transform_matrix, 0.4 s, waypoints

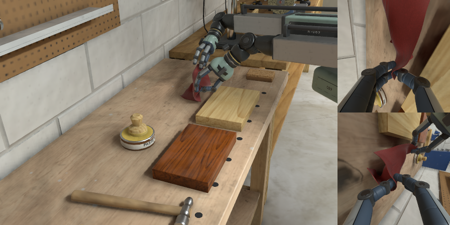R 409 -655 87, 66 49 -57, 35 47 81, 7, tips 0 -5 145, 12 7 147, -12 31 147. L 482 -491 70, 63 -35 -69, -59 36 -72, 0, tips 0 6 145, 12 -3 147, -12 -3 147. Camera 969 613 615, -28 -84 -47, -94 34 -5
right matrix: -0.667 0.348 0.659 0.409 0.732 0.473 0.491 -0.655 -0.140 0.809 -0.570 0.087; gripper: 0.007; thumb: 0.000 -0.005 0.145; index: 0.012 0.007 0.147; middle: -0.012 0.031 0.147
left matrix: -0.499 -0.591 0.634 0.482 -0.866 0.360 -0.346 -0.491 -0.024 -0.722 -0.691 0.070; gripper: 0.000; thumb: 0.000 0.006 0.145; index: 0.012 -0.003 0.147; middle: -0.012 -0.003 0.147

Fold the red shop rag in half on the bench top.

right matrix: -0.674 0.350 0.651 0.428 0.729 0.461 0.507 -0.663 -0.122 0.816 -0.565 0.091; gripper: 0.000; thumb: 0.000 0.007 0.139; index: 0.012 -0.005 0.142; middle: -0.012 0.031 0.146
left matrix: -0.332 -0.552 0.765 0.501 -0.943 0.206 -0.261 -0.499 -0.014 -0.808 -0.589 0.071; thumb: 0.000 -0.005 0.140; index: 0.012 0.007 0.142; middle: -0.012 0.008 0.142
